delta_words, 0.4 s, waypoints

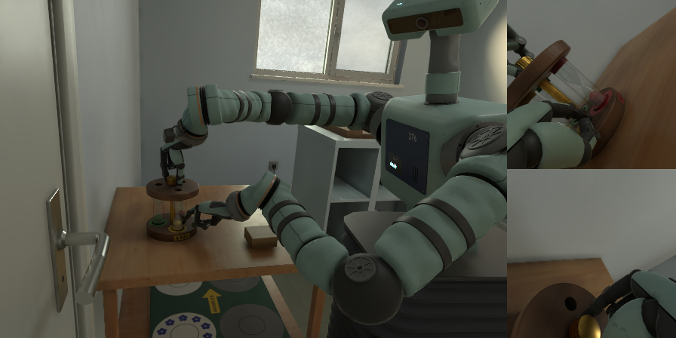R -162 259 741, 0 100 0, -67 0 74, 11, tips 5 23 104, 15 56 105, 6 37 53. L -92 380 719, -33 94 10, 90 34 -25, 0, tips 27 -65 80, 24 -92 102, 4 -34 54. Base. Camera 384, 2 29 96, 100 -8 0

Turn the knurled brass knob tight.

R left 1 up 5 tipaway 0 open 12t504488500i500511500m500499504 L right 1 down 10 near 1 tipnear 1 tipright 3t500500500i497531504m500500502 B500500500
